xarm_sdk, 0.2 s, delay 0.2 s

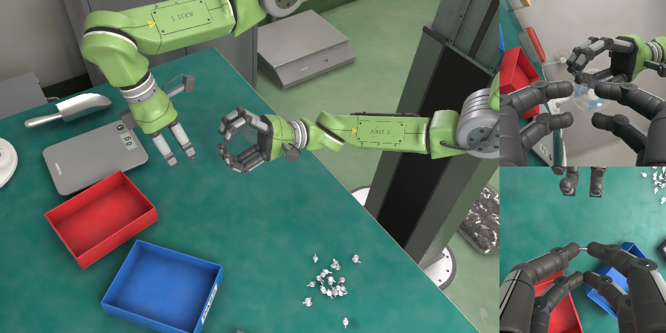R 580 -106 195, -23 24 -94, 5 97 24, 6, tips 18 -10 147, 18 12 147, -18 6 146, -18 -6 146. L 494 -101 185, 96 -20 18, -22 -26 94, 19, tips 18 18 131, 18 -17 131, -18 -17 131, -18 17 131. Camera 751 452 834, -33 -56 -76, -86 50 0
right.set_servo_cartesian([579.8, -106.5, 194.8, 166.0, -13.4, -179.5])
right.set_gripper_position(43)
right.move_thumb(18.4, -10.0, 146.8)
right.move_index(18.4, 12.3, 146.6)
right.move_middle(-18.4, 6.1, 145.9)
right.move_ring(-18.4, -6.1, 145.9)
left.set_servo_cartesian([494.4, -101.3, 184.5, 79.4, -16.9, 81.6])
left.set_gripper_position(131)
left.move_thumb(18.4, 18.2, 131.0)
left.move_index(18.4, -17.2, 131.0)
left.move_middle(-18.4, -17.2, 130.8)
left.move_ring(-18.4, 17.5, 130.5)

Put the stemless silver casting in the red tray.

right.set_servo_cartesian([655.3, -146.9, 182.0, 172.9, 2.5, -182.7])
right.set_gripper_position(0)
right.move_thumb(18.4, -3.5, 144.5)
right.move_index(18.4, 3.5, 142.8)
right.move_middle(-18.4, -0.7, 143.2)
right.move_ring(-18.4, 0.7, 143.2)
left.set_servo_cartesian([470.3, -95.8, 228.5, 79.2, -16.9, 81.6])
left.set_gripper_position(130)
left.move_thumb(18.4, 18.1, 131.0)
left.move_index(18.4, -17.4, 131.0)
left.move_middle(-18.4, -17.5, 130.9)
left.move_ring(-18.4, 17.0, 130.9)
